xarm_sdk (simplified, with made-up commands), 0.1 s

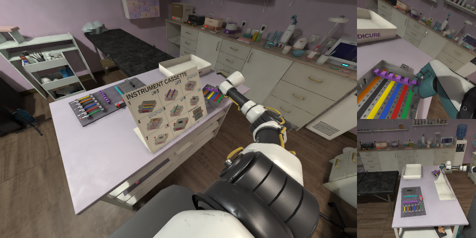R 422 -786 62, 29 -8 -95, 25 -96 15, 1, tips 15 34 124, 17 56 125, 7 45 63, -10 42 56, -22 42 51. Base. Head -40 45. Camera 88 -59 553, 49 -45 -75, -64 -77 4
arm.set_servo_cartesian([422.0, -786.2, 61.9, 171.0, -14.9, 16.9])
arm.set_gripper_position(13)
arm.move_thumb(15.0, 34.3, 124.1)
arm.move_index(16.5, 56.4, 125.3)
arm.move_middle(6.6, 45.0, 63.0)
arm.move_ring(-10.3, 41.9, 55.8)
arm.move_little(-21.9, 41.7, 50.8)
base.move(0.0, 0.0, 0.0)
head.move(-40.1, 45.1)

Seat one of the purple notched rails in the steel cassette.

arm.set_servo_cartesian([422.3, -786.0, 63.7, 171.0, -14.9, 16.9])
arm.set_gripper_position(0)
arm.move_thumb(16.9, 45.0, 121.0)
arm.move_index(17.9, 46.5, 121.9)
arm.move_middle(6.6, 45.0, 62.8)
arm.move_ring(-10.1, 41.7, 56.1)
arm.move_little(-21.2, 40.9, 51.4)
base.move(0.1, 0.1, 0.0)
